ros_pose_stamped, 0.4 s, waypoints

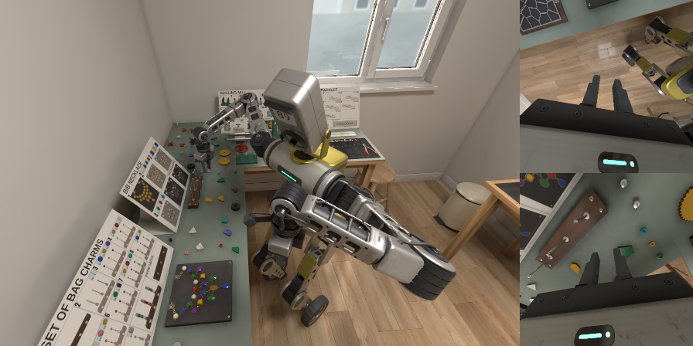R 196 -508 104, 1 0 -100, -89 -45 -1, 26. L 340 213 318, 0 -1 -100, -87 -49 1, 24. Base. Camera 601 447 877, -49 -61 -63, -78 63 -1
right_pose: {position: {x: 0.1957, y: -0.5078, z: 0.1042}, orientation: {x: -0.851, y: 0.525, z: -0.001, w: 0.003}}
right_gripper: {position: 0.0260}
left_pose: {position: {x: 0.3403, y: 0.2126, z: 0.3177}, orientation: {x: 0.863, y: -0.506, z: 0.001, w: 0.004}}
left_gripper: {position: 0.0243}
base: {forward: 0.0000, left: 0.0000, turn_left: 0.000}

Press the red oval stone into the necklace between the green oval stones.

right_pose: {position: {x: 0.1615, y: -0.6511, z: 0.1045}, orientation: {x: -0.822, y: 0.569, z: -0.001, w: 0.002}}
left_pose: {position: {x: 0.3404, y: 0.2125, z: 0.3177}, orientation: {x: 0.863, y: -0.506, z: 0.000, w: 0.004}}
base: {forward: 0.0001, left: 0.0001, turn_left: 0.000}
